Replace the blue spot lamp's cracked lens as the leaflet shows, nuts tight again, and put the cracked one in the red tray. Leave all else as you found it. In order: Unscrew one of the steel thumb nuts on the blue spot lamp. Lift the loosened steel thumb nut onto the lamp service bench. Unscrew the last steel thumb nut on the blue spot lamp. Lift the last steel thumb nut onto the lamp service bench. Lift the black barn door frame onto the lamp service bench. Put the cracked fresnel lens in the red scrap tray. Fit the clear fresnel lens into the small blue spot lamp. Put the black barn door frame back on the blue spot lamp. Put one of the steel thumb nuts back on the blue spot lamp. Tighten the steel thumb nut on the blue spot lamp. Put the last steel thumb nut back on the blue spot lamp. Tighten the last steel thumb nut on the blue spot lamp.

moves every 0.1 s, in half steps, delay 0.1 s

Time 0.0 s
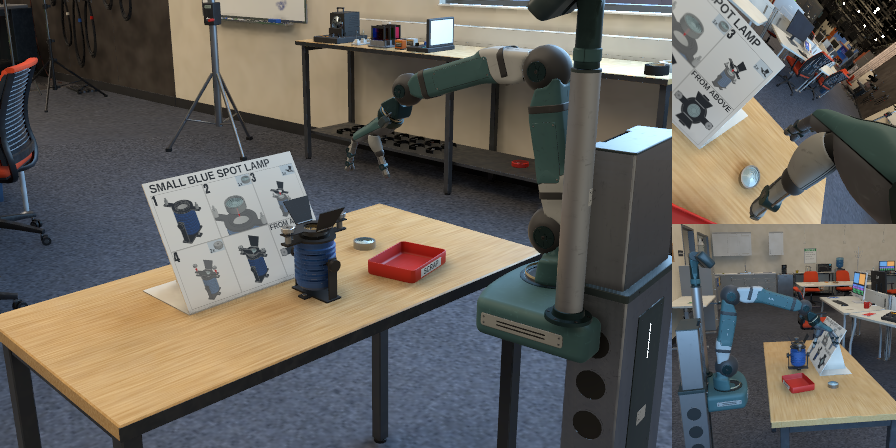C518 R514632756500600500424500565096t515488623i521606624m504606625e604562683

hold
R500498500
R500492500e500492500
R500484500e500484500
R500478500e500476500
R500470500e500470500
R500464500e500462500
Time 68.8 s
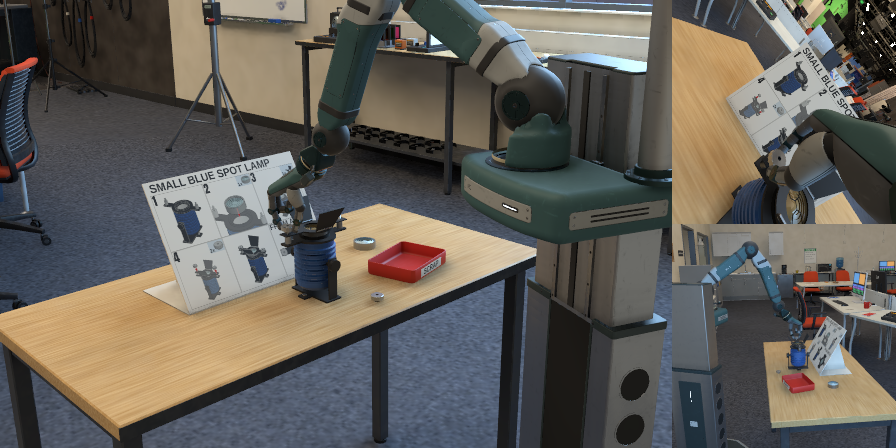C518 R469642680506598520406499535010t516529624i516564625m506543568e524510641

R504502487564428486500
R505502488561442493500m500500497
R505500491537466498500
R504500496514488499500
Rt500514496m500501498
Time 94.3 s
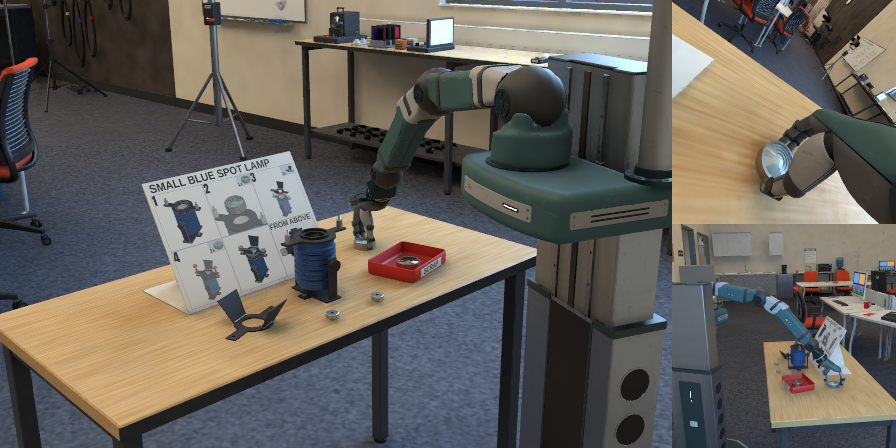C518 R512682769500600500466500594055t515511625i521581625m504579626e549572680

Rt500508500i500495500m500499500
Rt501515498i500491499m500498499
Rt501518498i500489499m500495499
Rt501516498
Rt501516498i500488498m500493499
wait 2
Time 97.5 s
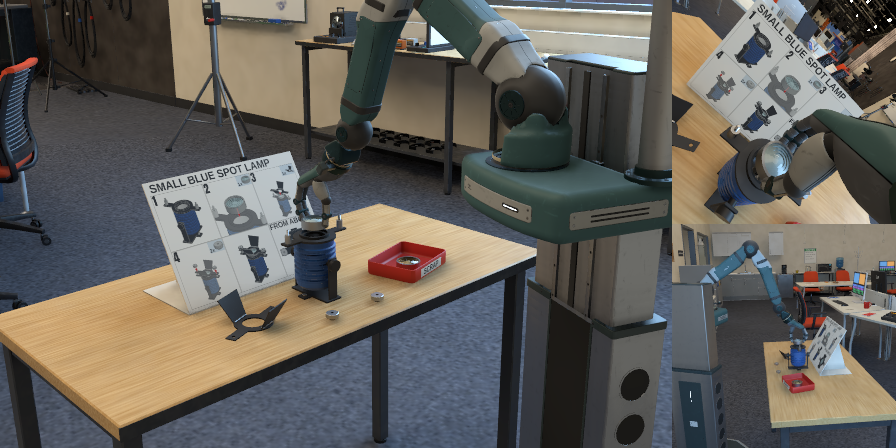C518 R483643692500600500430500571051t515512624i521579625m504578625e531510648

R499500499500500500500
hold
R500508503
R502514504t500517498m501495499
R503516503
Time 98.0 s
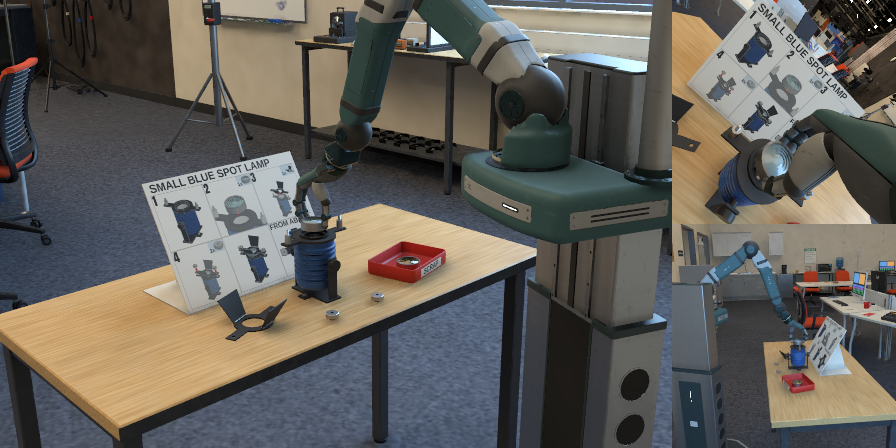C518 R482643692500600500430500571051t515512624i521579625m504578625e531510649

R501512501
R500508500
R500506500
R499506499
R499506499
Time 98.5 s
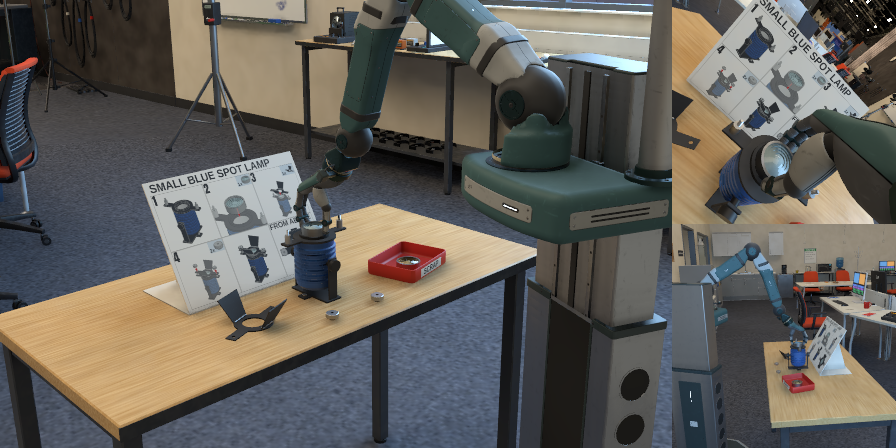C518 R483646693500600500430500571051t515512624i521579626m504578625e530513650

R497506497
R496504496
hold
hold
hold
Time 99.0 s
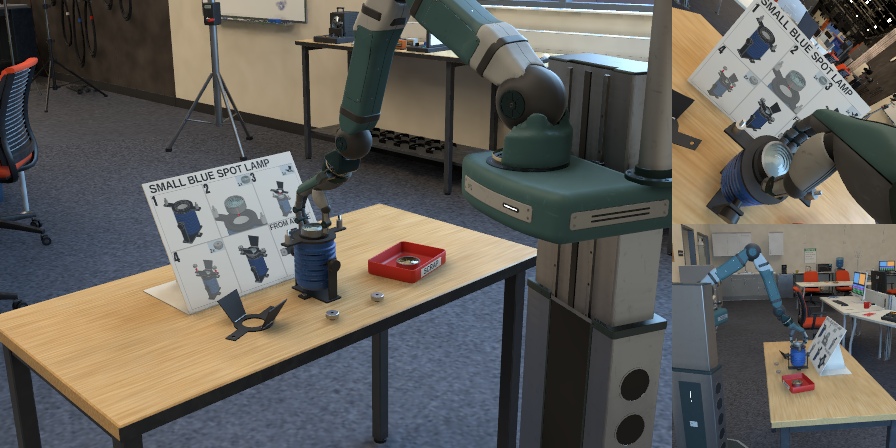C518 R482647692500600500430500571051t514512624i521579626m504578625e529513650

R499504499t501513499i499492499m500496500
R500504500t500504500i500497500m500499500
Rt500499500i500501500m500501500
R500502500t500497500i500503500m500504500
Rt500496500i500506500m500506500
R501502501t501490500i500512500m500514501
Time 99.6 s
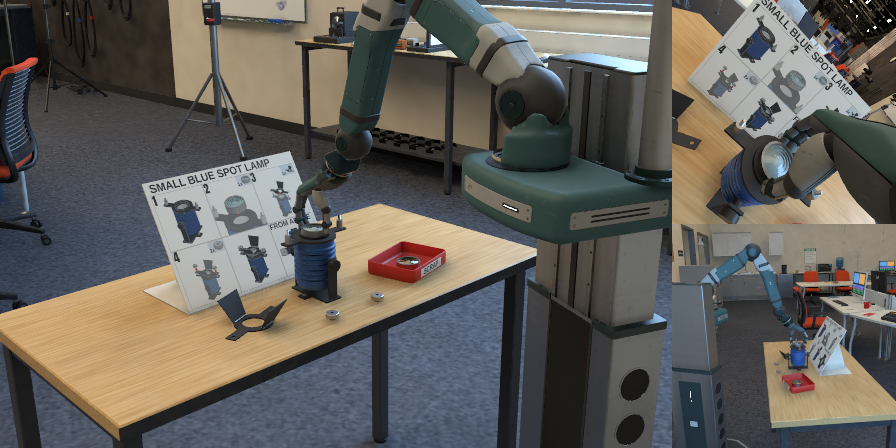C518 R482647692500600500430500571057t514509625i521582626m504580625e529513650

Rt501493500i500509500m500514501
Rm500508500
R499496499m500501500
R498476496501500501500t500501500
R498458490503498503500
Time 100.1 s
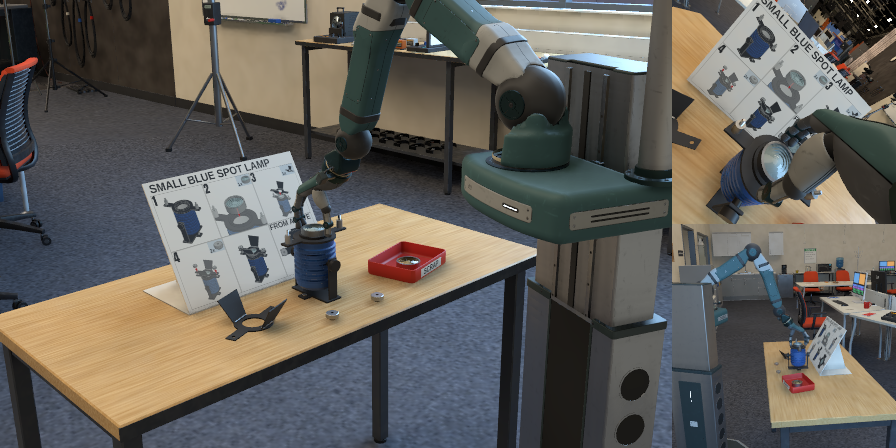C518 R482647692500600500430500571074t515502625i521591626m504592625e529513650

R494460471509496511500
R489472450516492518500t500505500i500495500m500494500
R484486434519488523500t500511500i500489500m500488500
R481498426521486525500t500511500i500489500m500488500
R479510422521484527500t500510500i500489500m500488500
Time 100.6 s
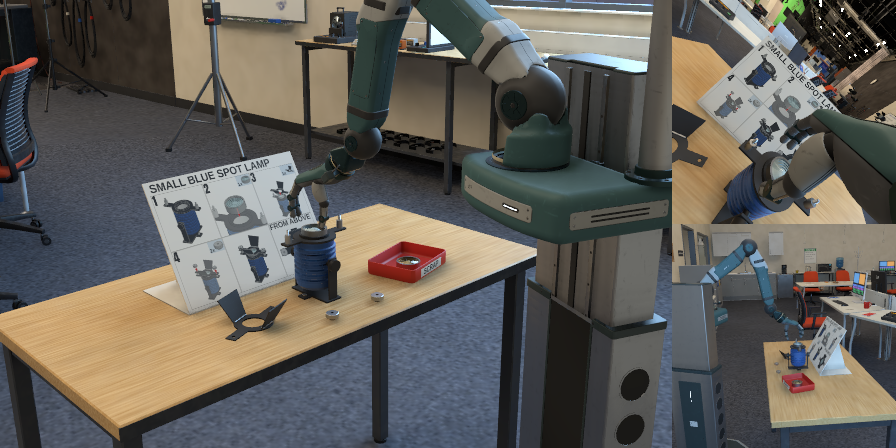C518 R479639680483598514426478563055t515511625i521582626m504581626e528508643

R479522422520484529500t500510500i500488500m500489500
R481536423518484530500t500509500i500495500m500494500
R481546423518484530500t500504500i500494500m500495500
R481558423517484532500t500503500
R482568424517484532500t500501499
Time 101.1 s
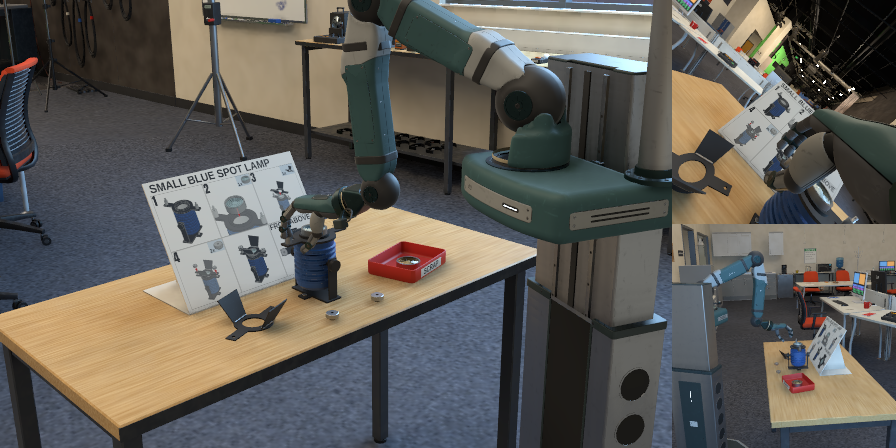C518 R473646662458587525427451548036t515521625i521572626m504571626e515523642

R482578424516482530500t500507499i500494499m500497499
R483582430513484531500t500502500i500500499m500500499
R489576447510488525500i500501500
R494562465505492515500m500501500
R498536482502496507500
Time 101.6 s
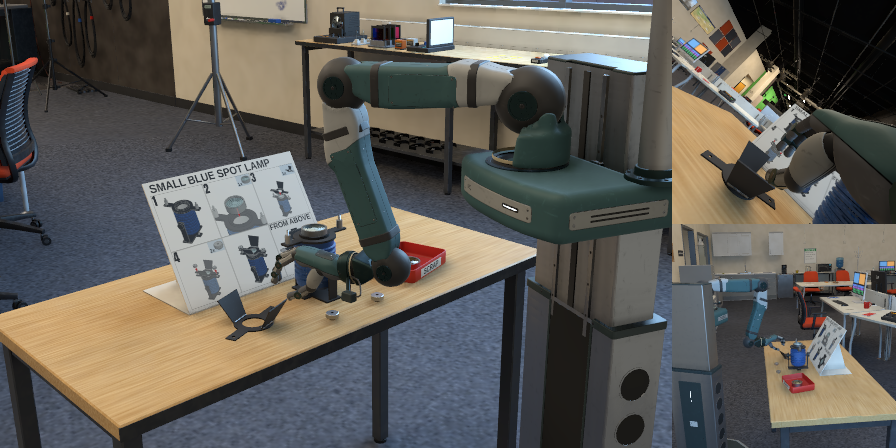C518 R469665646435571528437429532031t515524624i521569625m504570625e501560637

hold
hold
hold
R492514503t500505500i500494500m500496501
R485528508
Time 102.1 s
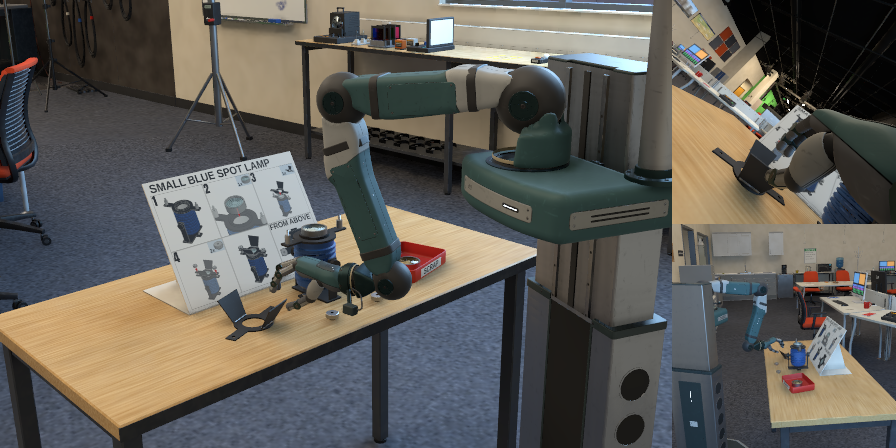C518 R468669645433570527438428531030t515524625i521569626m504569625e500568635

R482536508m500495500
R482536508t500504499i500497499m500499499
R483536506t500503500i500497500m500496500
R486530506t500504499i500497499m500498499
R493518505t501508498i500494499m500497499
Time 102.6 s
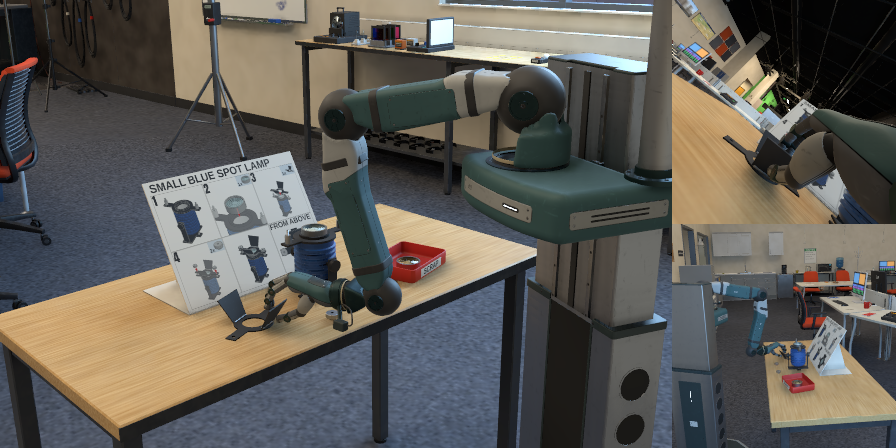C518 R463679647433569527438428531017t515531624i521562625m504564625e501576635

R497506503t500501500i500499500m500499500
Rt500505499i500497499m500498500
Rt499498501i500501501m500501501
Rt500504499i500497499m500499499
Rt500501501i500498501m500496500
Rt500502501i500497501
Ri500498501
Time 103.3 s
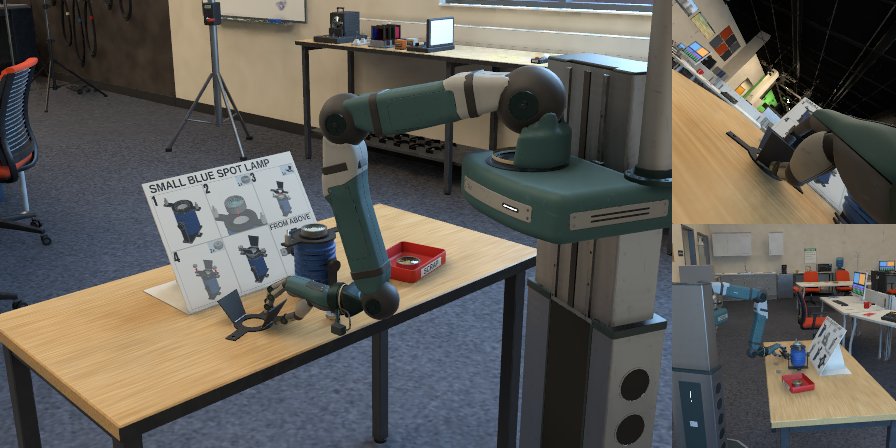C518 R463679647433570527438428531008t516536624i521558625m504560625e501576635

Rt500503500i500495500m500496500
Rt500504500i500494500m500496501
Rt500505500i500494500m500496501
Ri500499499m500495500
Rt500502499i500495498m500499499
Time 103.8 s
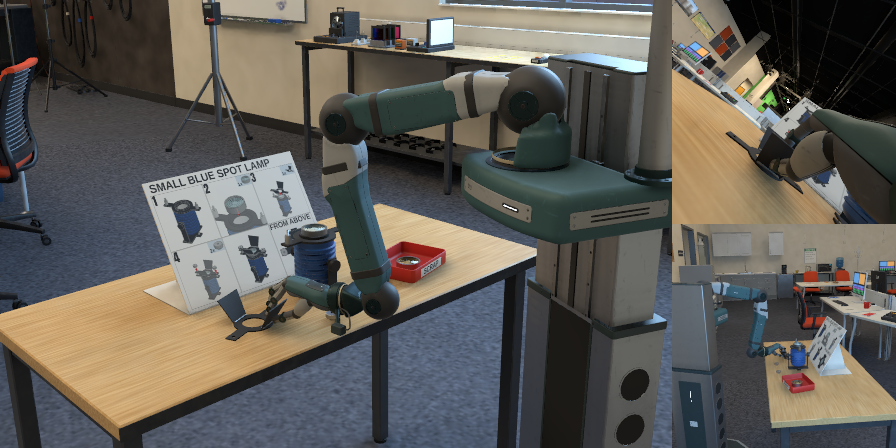C518 R463679647433570527438428531001t516539625i521554627m504555626e501576635

Rt500508497i499491497m500498498
Rt501514494i499490496m500498498
Rt502517493m500497498
R500496500t502516494i499493497
R500480500t502515495
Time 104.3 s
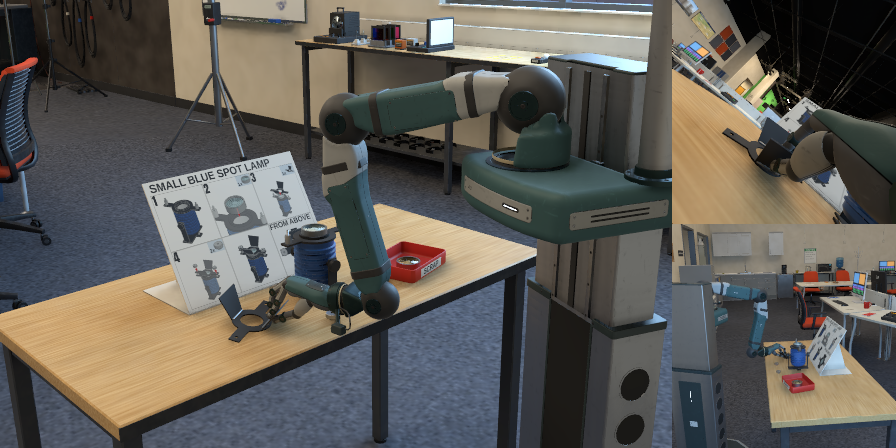C518 R463679647434570527438428531000t515538624i521550625m504553625e501576635

R501460499
R510446495
R520438493
R529426494501502501500
R538412494
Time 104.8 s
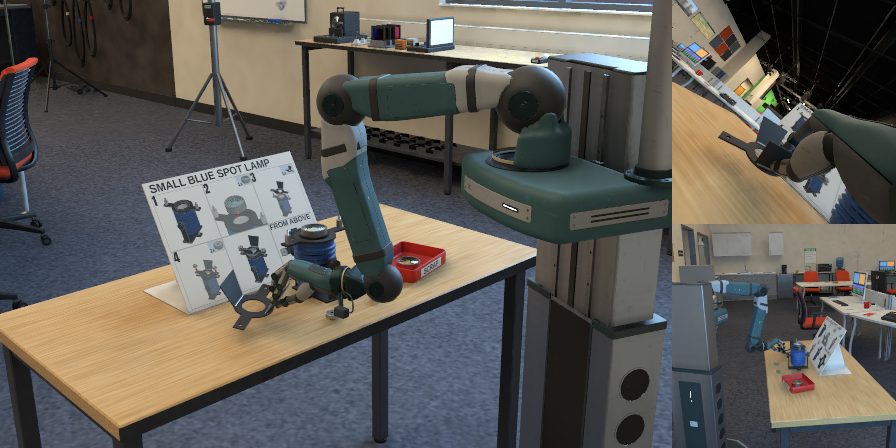C518 R466667646434570527437429531000t514538624i520549625m504554625e500562636

R544408497501504501500
R547408505500506503500t504516494i500495498
R548412519500510503500
R548416533502514504500
R546428550502518504500
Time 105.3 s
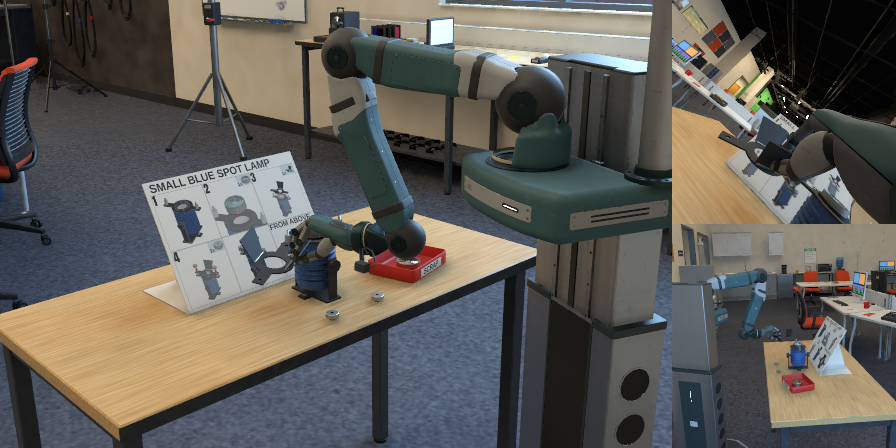C518 R478642648435569532440428535000t515538624i521549625m504554625e505541640

R544442567500522506500
R539460582502524507500
R532476592503526506500
R528492596503524506500
R523504594503522506500
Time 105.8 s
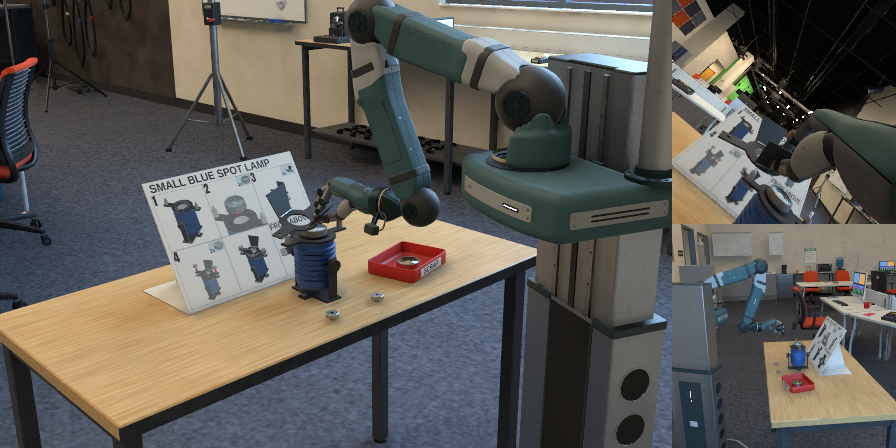C518 R488631666439566544450425544000t515538624i521549625m504554625e515533650

R516516571502516504500
R509524546501510501500
R505518521
R503506508501502501500
hold
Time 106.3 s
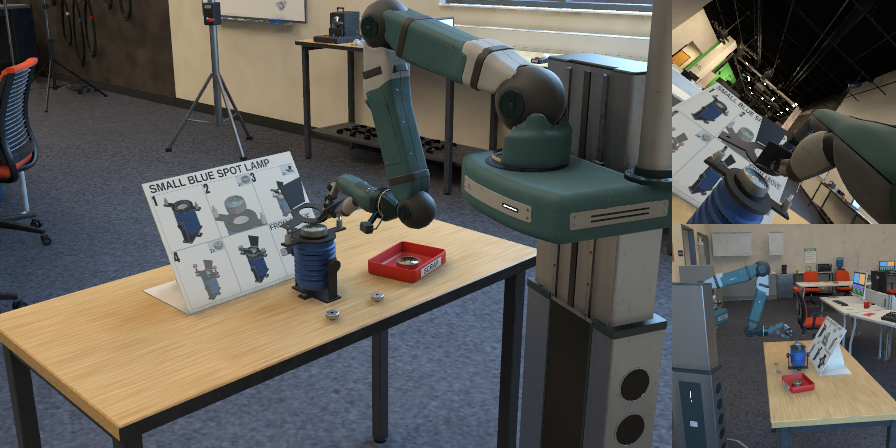C518 R491634683443564552458423549000t515538624i521549625m504554625e521536659

hold
R503498500494500497500
R504496501490502496500t504517494m500498500
R506494500487502496500
R504496498487502496500
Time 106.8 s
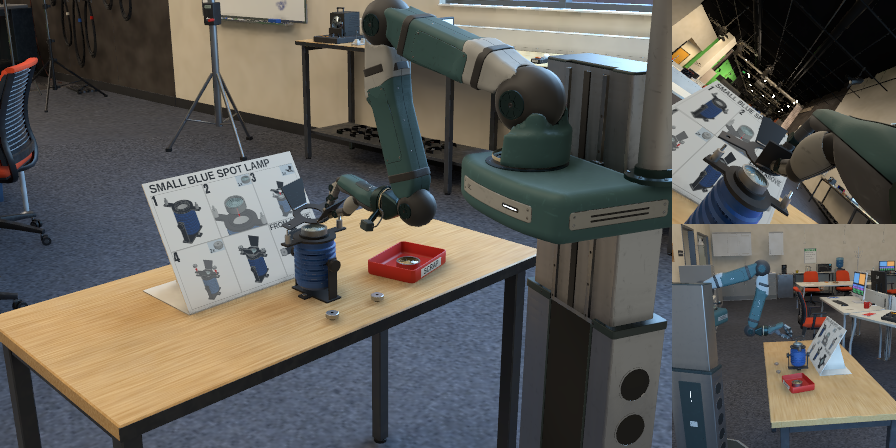C518 R492634683445567550458426553000t515538624i521549625m504554625e523533658

R504496501487502496500
R504496501487502496500
R504496501487502496500
R504498501486502495500
R504496501486504495500
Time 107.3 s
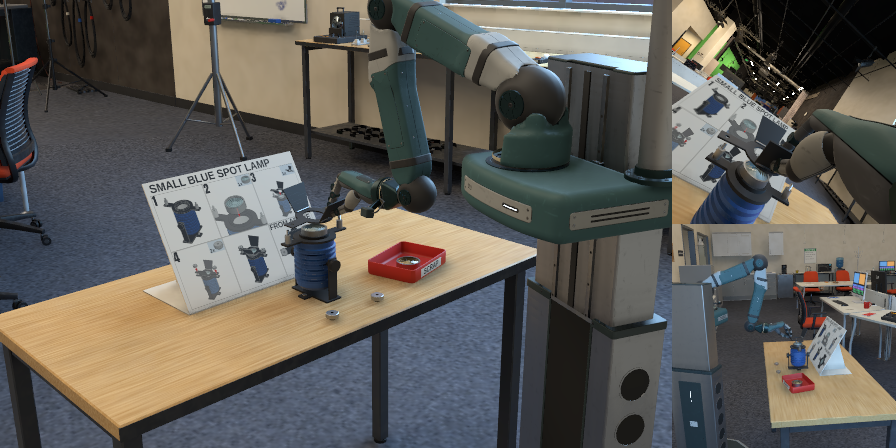C518 R493634683448575542457435562000t515538624i521549625m504554625e525525657

R506496503487504496500
R506496503487504496500
R504496501489502498500
R503498500494502497500
hold
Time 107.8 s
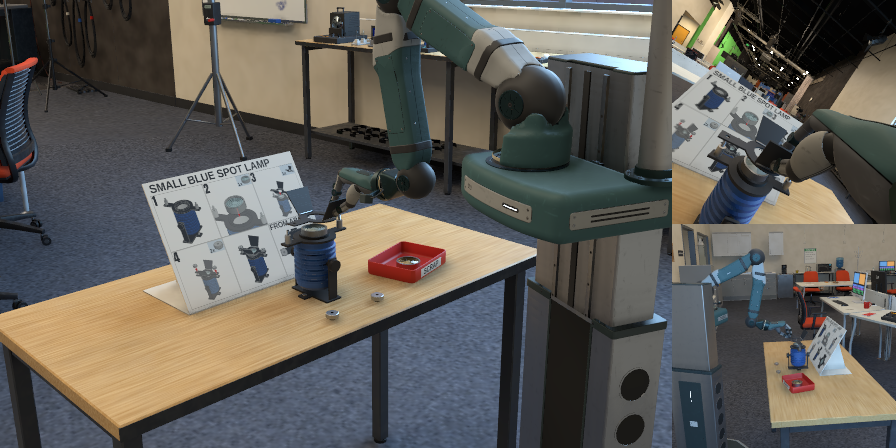C518 R495633683452581534457444571000t515538624i521549625m504554625e528520655

hold
R500500500500500500500t505517493i499496498m500497498
hold
hold
R499502499
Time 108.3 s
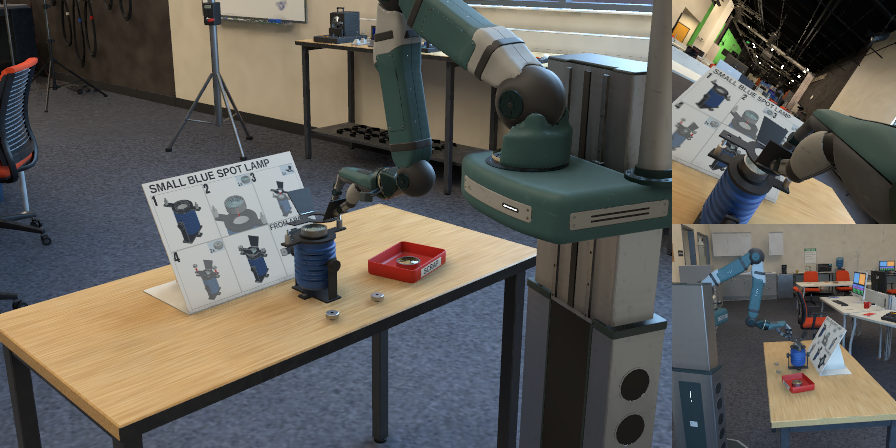C518 R495633683452581534456445571000t515538624i520549625m504554625e528519655

R500504497499500499500
R500504497
R500506500
R500508500
R500510500
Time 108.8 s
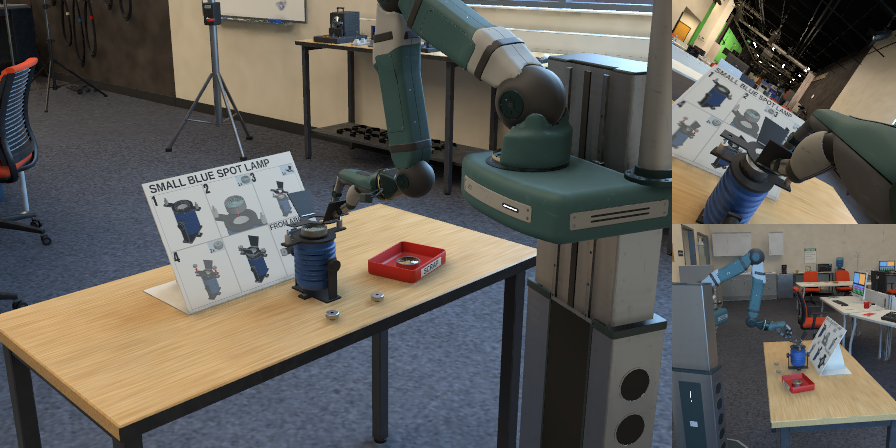C518 R495635683453582533456445571000t515538624i520550625m504554625e528521655

R497510500
R487506502500498500500
R479502502500496500500
R484502499501496499500
R494506497504498498500
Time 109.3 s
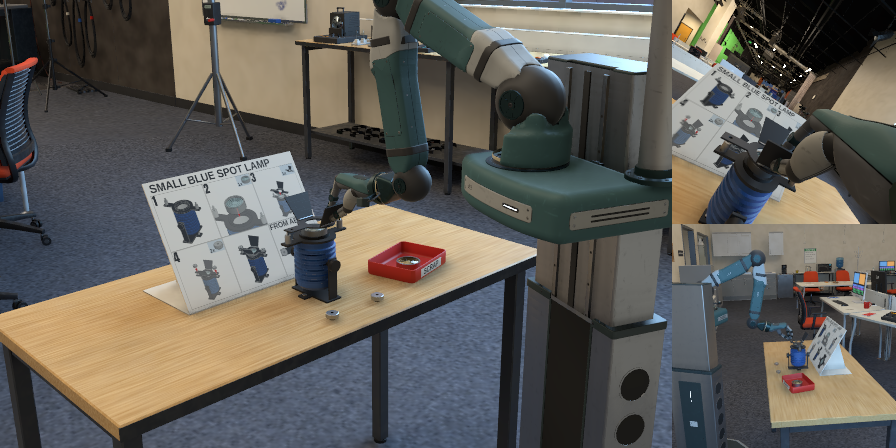C518 R492637683452582533454445570000t515539624i520550625m504554625e526522655

R499506499504498498500t505517494m500499500
R497506500503498497500
R496506499503498497500
R496506499504498498500
R499506499504498498500
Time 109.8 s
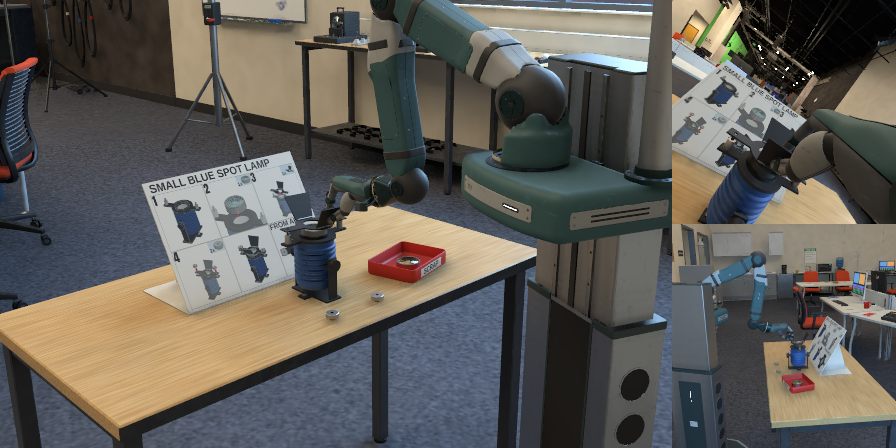C518 R491639683454582534452444568000t515539624i520551626m504554625e525524656

R499504499
hold
hold
hold
hold
hold
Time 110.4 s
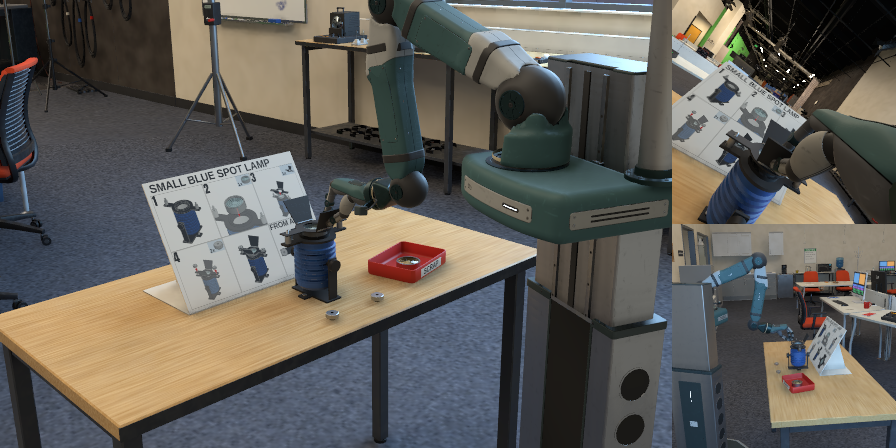C518 R491639683454582535451444567000t515539624i520551626m504554625e525525656

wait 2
Rt502509497i500497499
Rt500501500i500501500m500499500
Rt500498500i500502501m500502500
R501494496t500496500i499505501m500505500
R508476488t500490499i500516500m500511500
R518458481t500486499i500521499m500512500
R522450479t500491500i501515499
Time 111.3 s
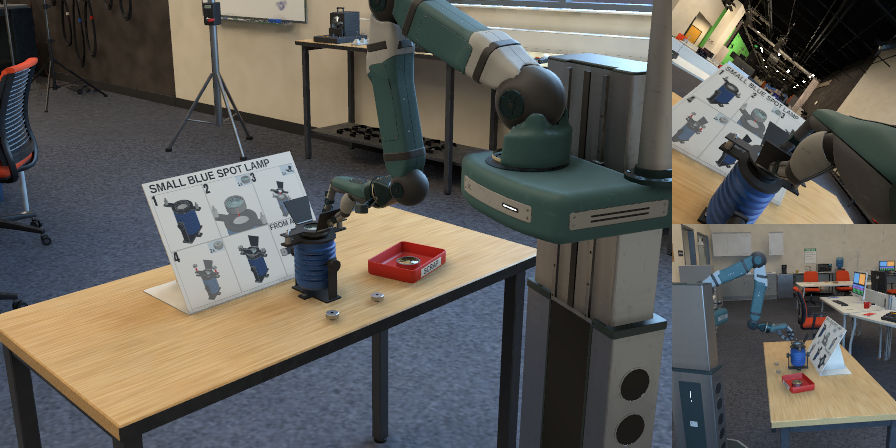C518 R491637682454581535451444566007t515534624i520555627m504558625e525523655

R519452479t500497500i501506499
R511470488
hold
Ri500499500
hold
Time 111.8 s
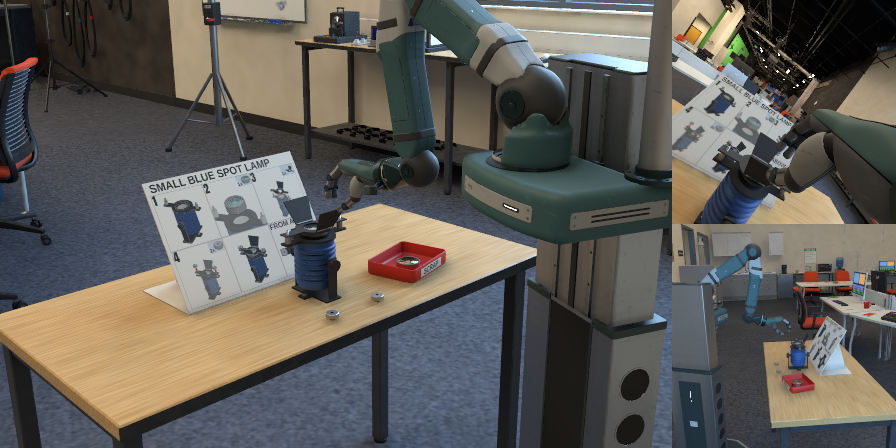C518 R495628678454581535451444566027t515526624i521568625m504567625e529514651

hold
R500500497t500496501i500505501m500497498
Rt499485502i498518502m501484486
R500500500501500499500t500471501i496530500m502479470
Rt501467498i495532497m502481459
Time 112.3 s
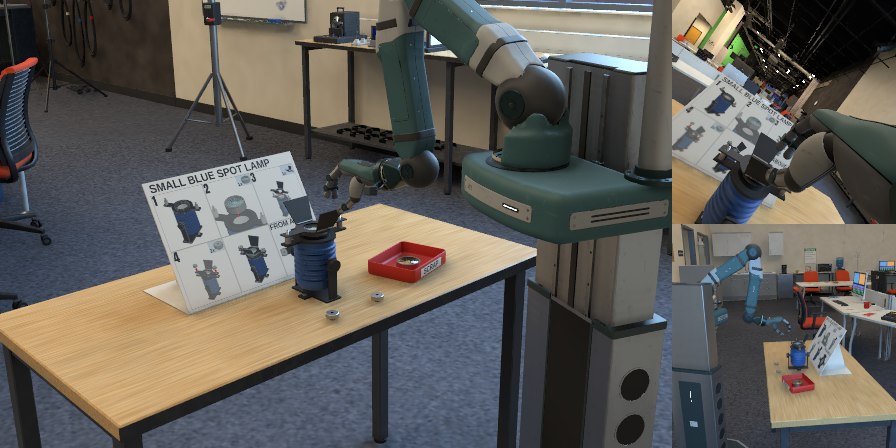C518 R495628678454581535451444566034t515518625i520578627m504557617e529514651

R500500500500500500500t501475497m502491465
Rm501497482
Rm500498493
Rm500500496
Rt500499500
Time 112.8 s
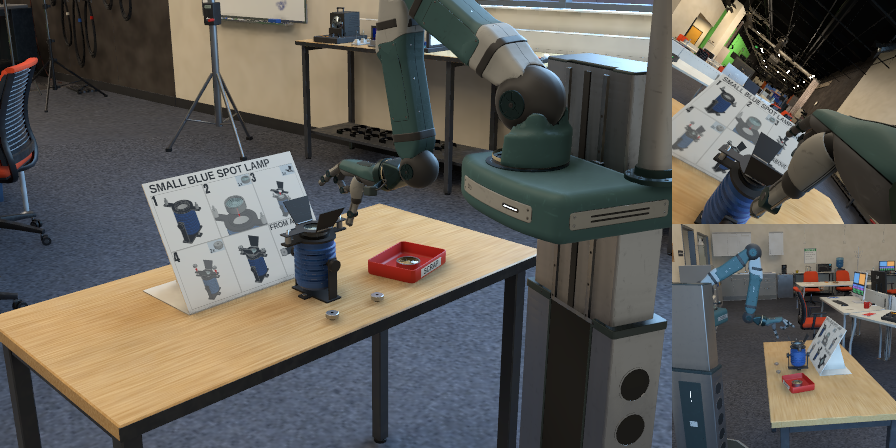C518 R495628678454581535451444566070t515489623i516605624m506542577e529514651

hold
hold
hold
hold
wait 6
R496496496504496493500t500506502i499488502
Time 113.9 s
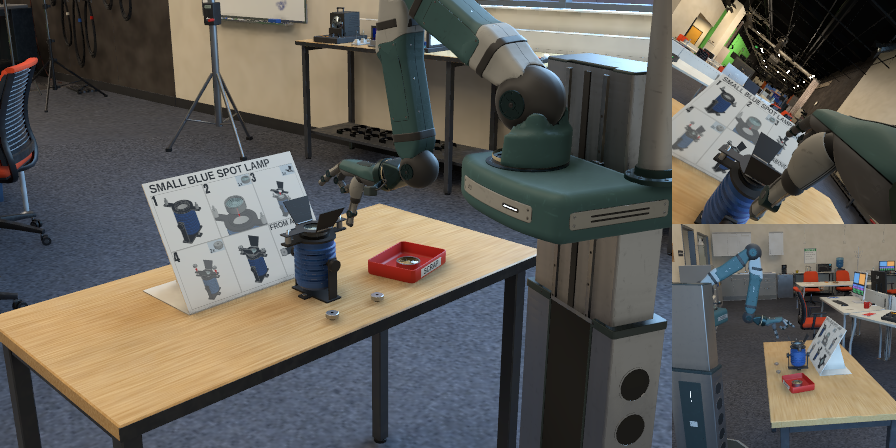C518 R495628678454582535451444566072t515488623i516605624m506543574e529514651

R491492492506490484500t500512502i499482502
R487492488509486478500t500511501
R487494485512484475500t500511500i500489500
R485498484512482473500t499509499i500490499
R485500484512480473500t499510500i500490500
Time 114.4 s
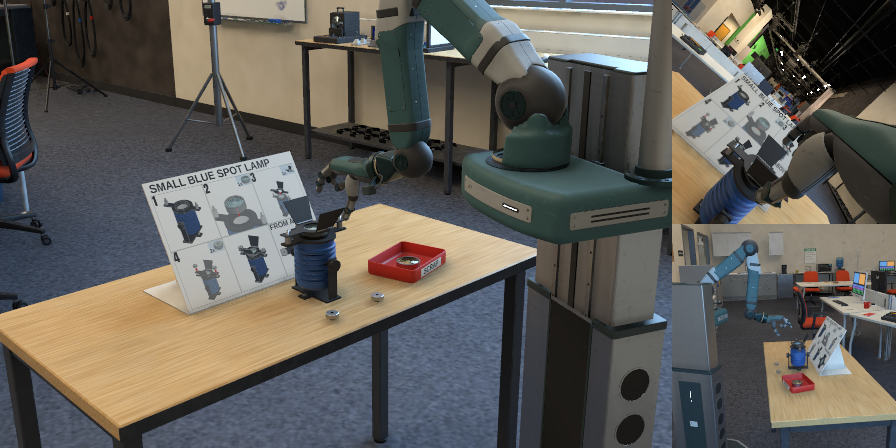C518 R493627675466586538432450554046t515503625i515584625m506543574e531507645

R484500482513480474500t500512500i500490500
R485504481513480474500t500512500i500495500
R486508482513480474500t500510500i500496500
R488512481513478474500t500499500i500496500
R488516481513478477500t501503499i501491499m500500498
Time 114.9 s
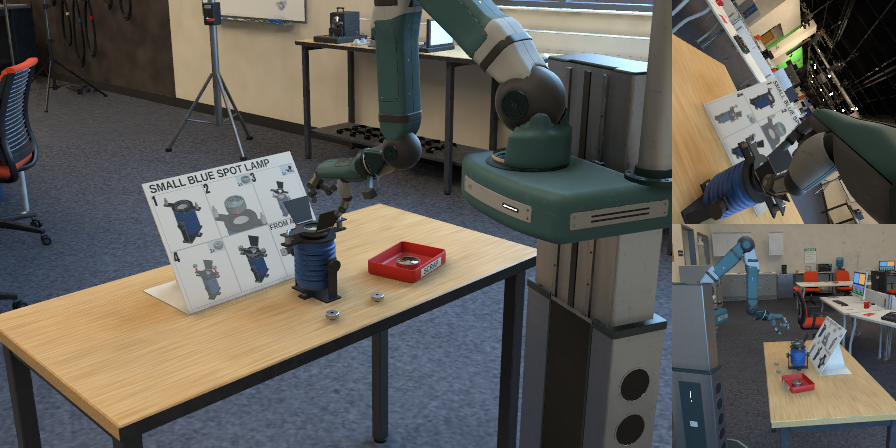C518 R490629671480588544413464533027t515517625i515574625m506543574e530503639

R489520479513478477500t501500500i500498500m500501500
R492526479513478477500t501508499i501495499m500500499
R493534478513476477500t500502500i500505500m500500501
R495544476513476477500
R496556475512476478500
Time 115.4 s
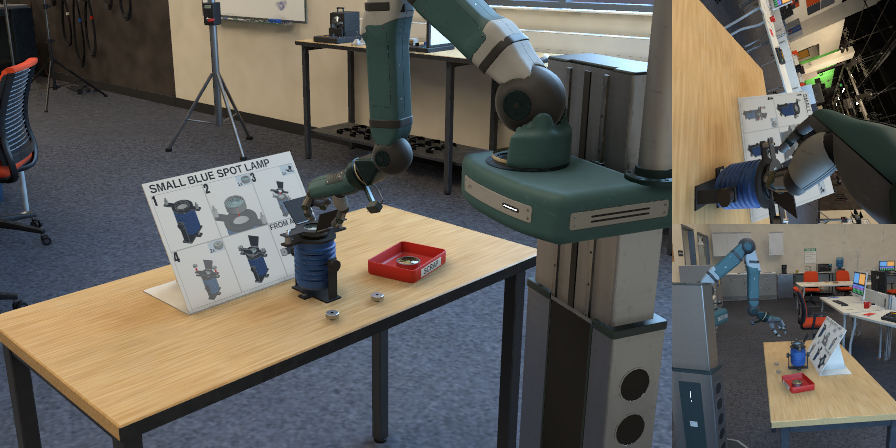C518 R488637666489585552402481510023t516520624i516572625m506543574e525507638

R500574473512476478500
R506588473510478480500
R510596474509482484500
R513600477507486490500
R515600481504492493500
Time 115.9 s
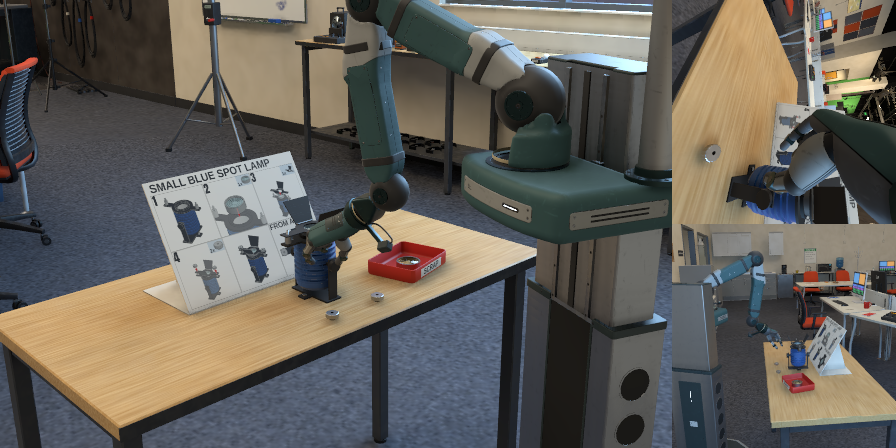C518 R490660660493581558400498490025t516519624i516574625m506543574e512529642

R515594484501494496500
R511578488
R505558491
R503532494
hold
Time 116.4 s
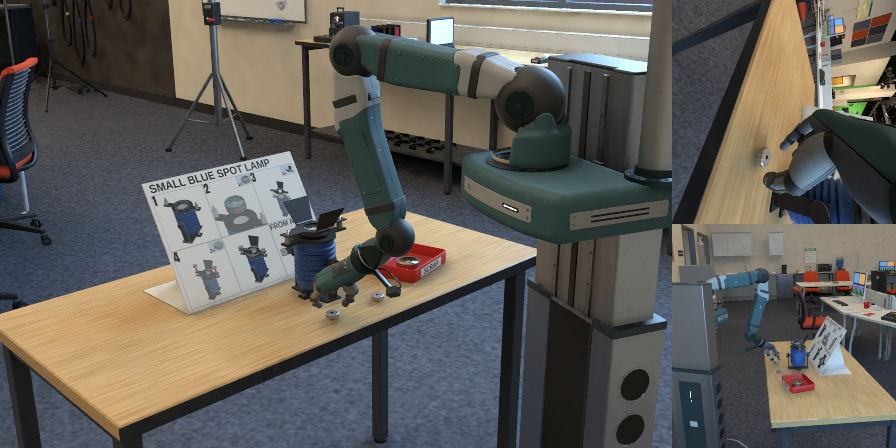C518 R492679657493581558401500488025t516519624i516574625m506543574e506547644

hold
hold
R500516500t499504500i499497500
R500532500t499505500
R500526500i500497500
Rt500504500i500496500
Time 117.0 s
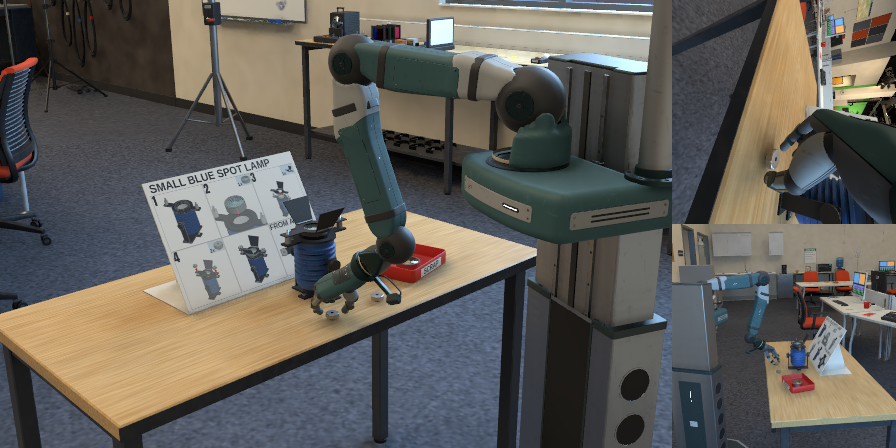C518 R493683657493581558401500488020t515523624i515572625m506543574e505553645

Rt500503500
Rt500503500i500496500
Rt500503500i500496500
Rt500503500i500496500
Rt500504500i500496500
Rt500499500i500501500
